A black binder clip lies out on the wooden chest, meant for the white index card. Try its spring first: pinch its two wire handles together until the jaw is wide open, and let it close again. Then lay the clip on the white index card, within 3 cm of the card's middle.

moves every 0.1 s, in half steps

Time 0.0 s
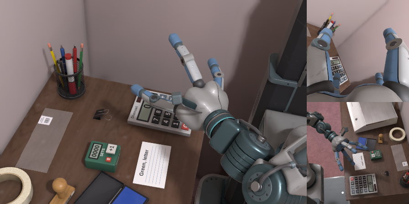C547 R520646405458514590590493543161t500407658i593500658m500593658r407500658e589594341

Rt500501500i499500500m500499500r501500500
R492502504496498498500t500512500i488500500m500488500r512500500
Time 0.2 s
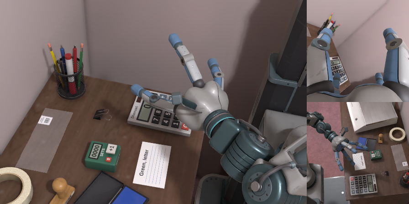C547 R520646405458514589590493544161t500408658i592500658m500592658r408500658e589594341

R482506509488496499500
R469512518480496497500t500511499i489500499m500489499r511500499
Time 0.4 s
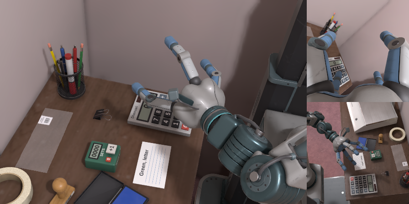C547 R517647406456519588589495545146t500418658i583500658m500583658r417500658e590594342

R457518522472492495500t500510499i490500499m500490499r510500499
R449522527466490494500t500511500i489500500m500489500r511500500
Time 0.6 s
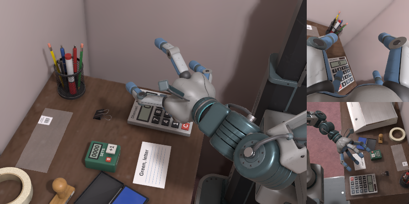C547 R512650409455530584588498548135t500423657i578500657m500578657r422500657e592593345

R449522527466490494500t500513500i488500500m500488500r512500500
R449526525466490494500t500513500i488500500m500488500r512500500
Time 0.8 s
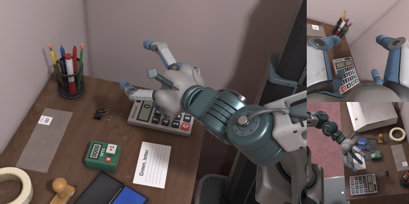C547 R507653412453541578586502551120t500431657i571500658m500571658r429500658e593592347

R451528525464488494500t500512500i488500500m500488500r512500500
R453530524464488494500t500512500i488500500m500488500r512500500
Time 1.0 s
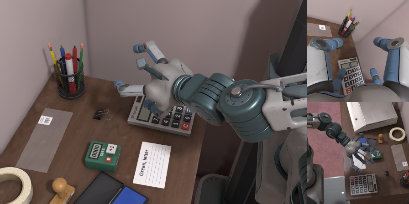C547 R501656414451552570584507553106t500439657i564500658m500564658r436500658e592592349

R455534524466488494500t500512500i488500500m500488500r512500500
R455538524466490496500t500512500i488500500m500488500r512500500
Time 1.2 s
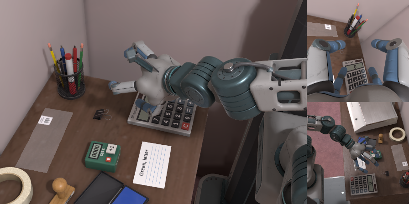C547 R496660417450561561582512555092t500447657i557500658m500557658r443500658e589592350

R459542524464490496500t500512500i488500500m500488500r512500500
R461544522464488494500t500512500i488500500m500488500r512500500
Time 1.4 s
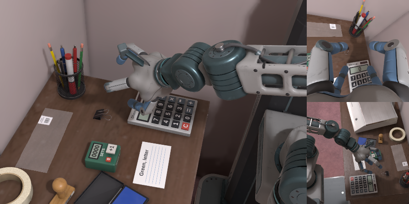C547 R492665419449570551581518556078t500454657i550500658m500550658r450500658e584592353

R463546520464488494500t500512500i488500500m500488500r512500500
R467550520466490494500t500512500i488500500m500488500r512500500
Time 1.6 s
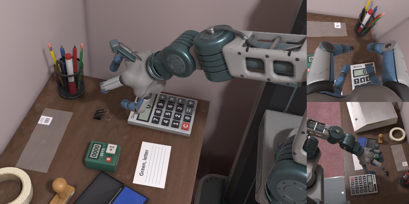C547 R488670421449577539579523557063t500461657i543500658m500543658r457500658e578592357

R471554519466490494500t500512500i487500500m500487500r513500500
R475552515466490496500t500512500i487500500m500487500r513500500
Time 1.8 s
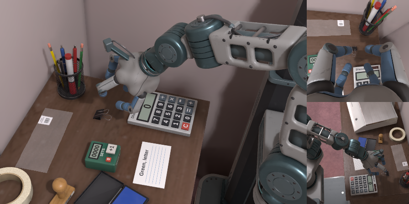C547 R485676423450582528578528556048t500469658i536500658m500536658r464500658e571593363

R481546513470492496500t500505500i487500500m500487500r513500500
R486536509478494497500t500505500i493500500m500493500r507500500
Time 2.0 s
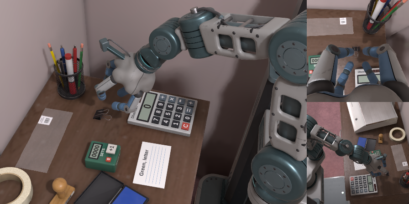C547 R483680424451585518577533555037t500473658i529500658m500529658r471500658e565593369

R488528507484496499500t500503500i494500500m500494500r506500500
R494516504490496499500t500505499i494500498m500494498r505500498
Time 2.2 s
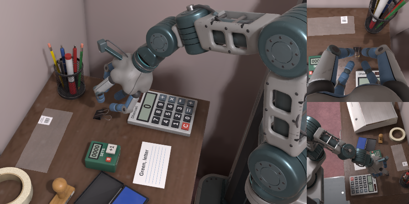C547 R482683424451586513576535555032t500475658i526500658m500526658r474500658e562594373

Rt500511495i483500492m500483492r517500492
R500502500498500500500t500505498i493500497m500493497r508500497
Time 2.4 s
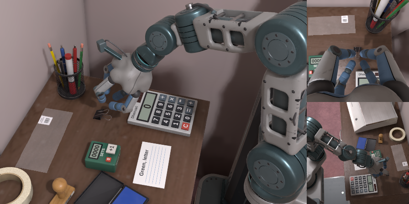C547 R482683424451587512576535555018t500481655i518500654m500518654r482500654e561594375

Rt500507497i488500495m500488495r512500495
Rt500494503i508500504m500508504r492500504
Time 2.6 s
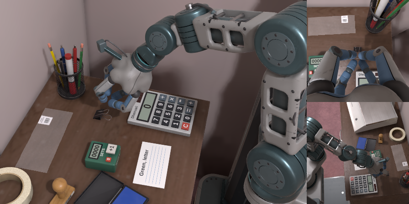C547 R482684424451587511576536555012t500483654i514500653m500514653r486500653e561594375

hold
Rt500501503i502500505m500502505r498500505
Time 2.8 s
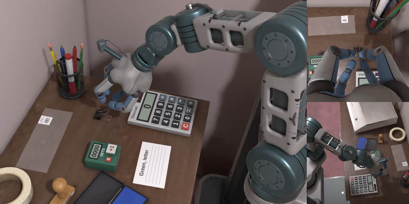C547 R482684424451587511576536555024t500478657i521500656m500521656r479500656e561594375

R500506498t500501500i500500501m500500501r500500501
R500512498t500511495i484500493m500484493r516500493
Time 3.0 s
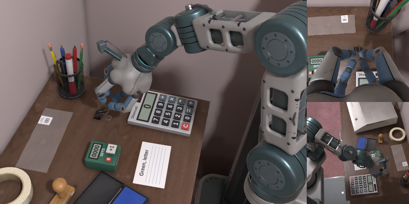C547 R482684424451587511576536555019t500481657i519500657m500519657r481500657e561594375

R500518498t500505500i495500500m500495500r505500500
R502522500500502500500t500502501i498500501m500498501r502500501
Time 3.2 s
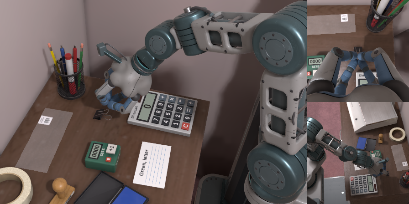C547 R482687424451587511576536554008t500486656i512500655m500513655r487500655e561595375

R502520498t500499503i502500503m500502503r498500503
R500516498t500500501i500500501m500500501r500500501
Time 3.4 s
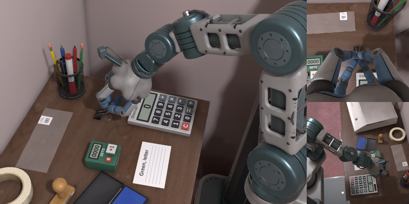C547 R482689424451587512576536554011t500485657i514500657m500514657r486500657e560595376

R500512500t500511494i484500491m500484491r516500491
R500510500t500502500i499500500m500499500r501500500
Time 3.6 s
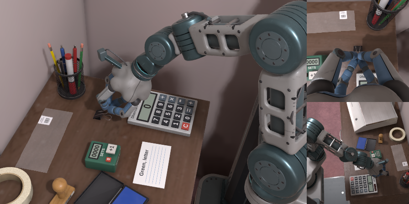C547 R482690424451587512576536554004t500489656i510500655m500511655r490500655e559595376

R500512500t500508496i487500493m500487493r513500493
R500514500500502500500t500501500i498500499m500497499r502500499
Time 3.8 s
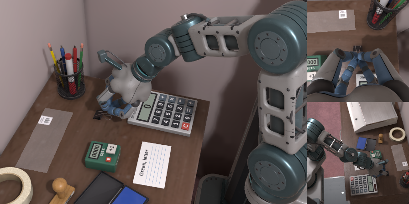C547 R482691424451587512576536554004t500489656i510500656m500511656r490500656e559596377

R500512500t500498501i503500501m500503501r497500501
R500512500t500501500i499500500m500499500r501500500
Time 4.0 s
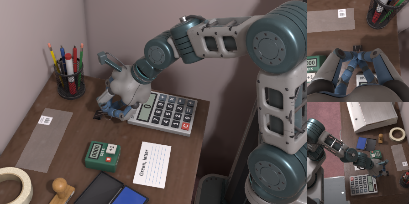C547 R482693424451587512577536553007t500487657i512500656m500513657r488500656e558596377

R502514500t500501499m500498499
R502514500t500506497i491500496m500491496r509500496
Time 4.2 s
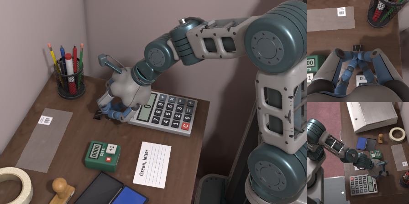C547 R482694424452587512577536553006t500488656i512500656m500512656r488500656e558596378

R502516500t500506497i491500495m500490495r509500495
R502518500t500501500i498500499m500498499r502500499
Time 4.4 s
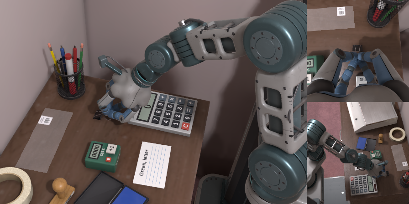C547 R482695424451586513577536553003t500489656i511500656m500511656r490500656e557596378

R504522498t500502499i496500498m500495498r504500498e496510502
R504526498t500503499
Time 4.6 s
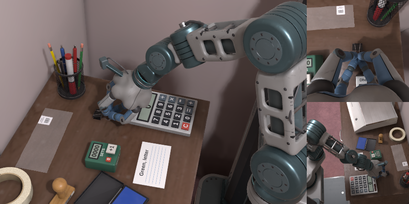C547 R482696424450586513576536553005t500488656i511500656m500511656r489500656e557597378

R502526498
R500528498
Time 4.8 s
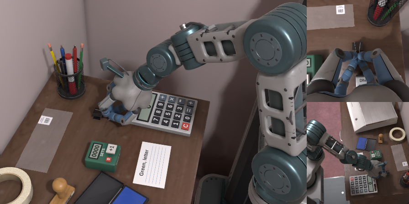C547 R482697424450586513576537554005t500487657i512500656m500511656r489500656e557598379

R500526498
hold
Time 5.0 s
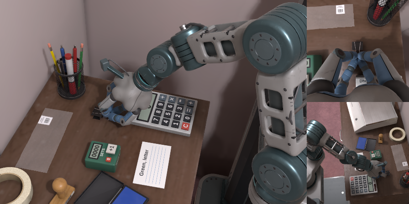C547 R482697424450585513576537554005t500487657i512500656m500511656r489500656e557598379

hold
R500512498
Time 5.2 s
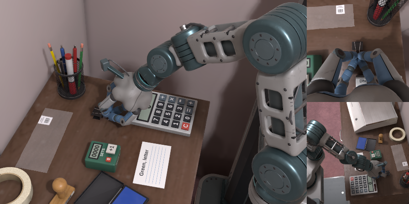C547 R482697424450585513576537554005t500487657i512500656m500511656r489500656e557598379

R500504498
R500498498
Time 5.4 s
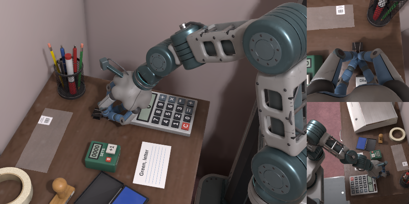C547 R482696424450586513576536553005t500487657i512500656m500511656r489500656e557598378

R502494498t500504498m500496497r504500498
R502490498t500495500i503500500m500504500r495500500
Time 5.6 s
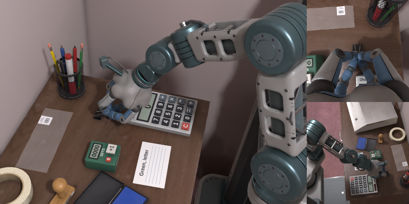C547 R482695424451586513577536553004t500488657i512500656m500511656r489500656e558597378

R502486498t500481502i519500502m500520502r480500502
R502480498t500476501i528500502m500528502r472500502
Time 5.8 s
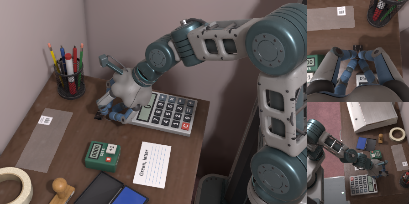C547 R482694424451587512577536553024t500477658i520500657m500520657r480500657e558597377

R502472500t500477500i527500501m500527501r473500501
R500472500500500496500t500485500
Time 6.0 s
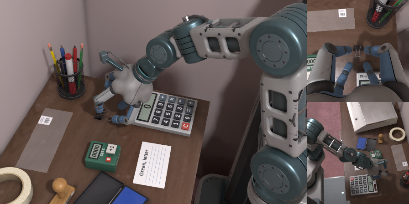C547 R483691424452587512577535553056t500463657i537500658m500537658r463500658e560596376

R492472502500500494500t500492500
R468480508498500492500
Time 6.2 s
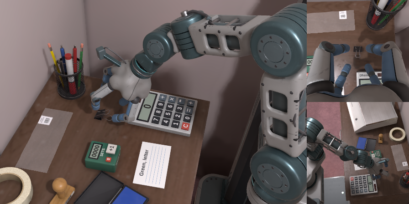C547 R481688424454588512578534553065t500458658i542500658m500542658r458500657e560596375

R449490515498500492500
R449502515498500492500
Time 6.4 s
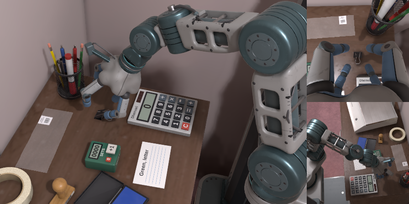C547 R475687426457590511579531553066t500458658i542500658m500542658r458500657e556597378

R462508508498500494500
R480506503
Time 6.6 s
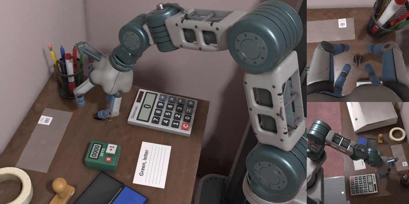C547 R472688426459591510580530552066t500458658i542500658m500542658r458500657e552599381

hold
hold
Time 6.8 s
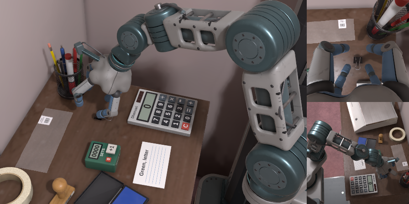C547 R471688426459591510580530552066t500458658i542500658m500542658r458500657e551599381

hold
R500510500
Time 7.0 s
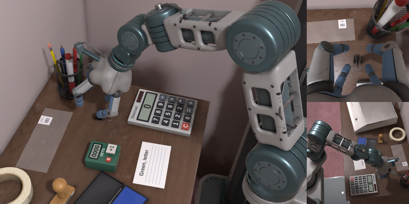C547 R471688426458590510579531552066t500458658i542500658m500542658r458500657e551599381

R498520500
R498530502
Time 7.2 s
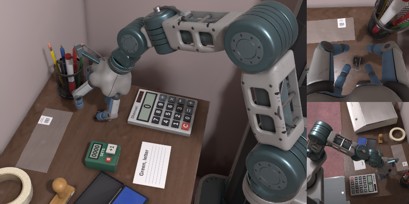C547 R471691426459590510579531552066t500458658i542500658m500542658r458500657e550599382

R500532500
R500526500500502500500
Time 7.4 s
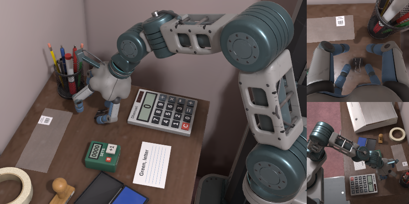C547 R471695426459590510580530552066t500458658i542500658m500542658r458500657e549600383

R500520500t500506500i494500500m500494500r505500500
R500512500t500513500i488500500m500488500r511500500
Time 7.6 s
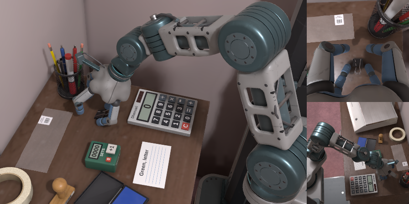C547 R471697426459590510580530552061t500460658i540500658m500540658r460500657e548601383

R500508500i488500500m500488500r511500500
R500506500t500506500i495500500m500494500r510500500
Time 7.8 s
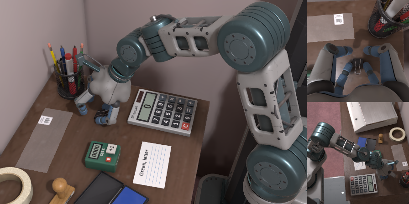C547 R471697426459590511580530552045t500469658i532500658m500533658r466500658e548601383

R500506500t500504500i495500500m500499500r499500500
Rt500503498i496500498m500495498r504500498
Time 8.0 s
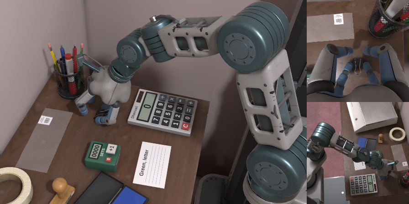C547 R471697426459590511580530552043t500471658i531500658m500533658r467500658e548601383

R500502500t500506497i491500496m500490496r509500496
R500496500t500507497i488500495m500485495r514500495
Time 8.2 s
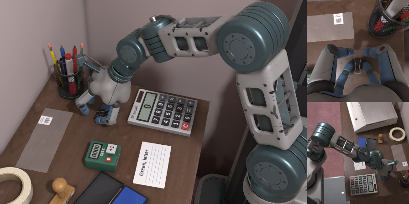C547 R471697426459591510580530552038t500474656i526500655m500531657r467500657e548601383

R500486500t500506498m500486495
R500472500i494500498
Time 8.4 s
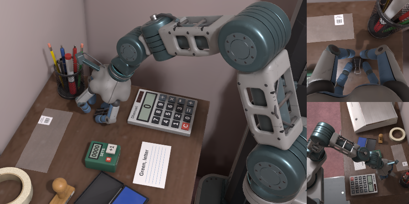C547 R471695426459591510580530552033t500478654i519500653m500530657r467500657e548601383

R500464500i498500499
R500474500
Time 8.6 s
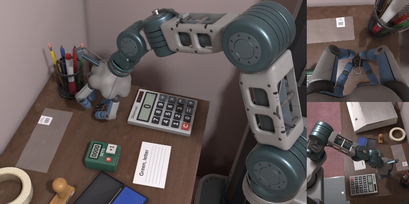C547 R471691426459590511580531552032t500479654i518500653m500530657r467500657e549600382

hold
hold
hold
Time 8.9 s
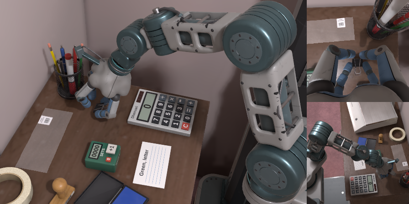C547 R471691426459590510580531552032t500479654i518500652m500530657r467500657e550600382

R506484494
R515470483
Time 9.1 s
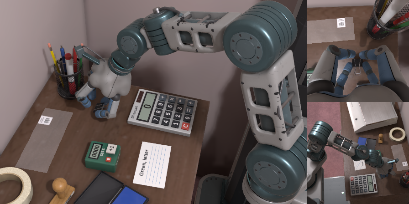C547 R471690426459590510580531552032t500479654i518500652m500530657r467500657e551599381

R530466464500502500500
R544470450
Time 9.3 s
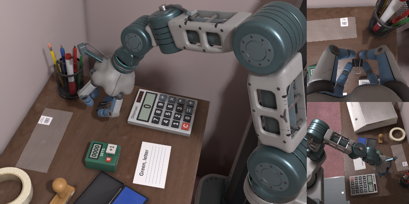C547 R475686423459590511580531551032t500479654i518500652m500530657r467500657e554597377

R553478439500502498500
R557488437500502498500
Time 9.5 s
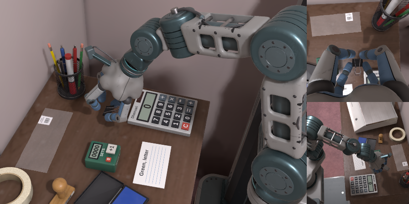C547 R480684416459590511581530551032t500479654i518500652m500530657r467500657e561595371

R555496437500502498500
R555502437500502498500
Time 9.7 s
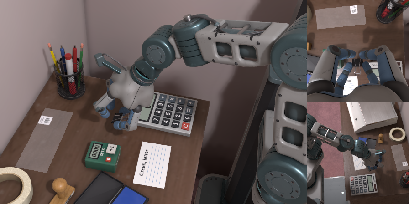C547 R486683409459590512581530550032t500479654i518500652m500530657r467500657e567594365

R555508437500504500500
R555514437
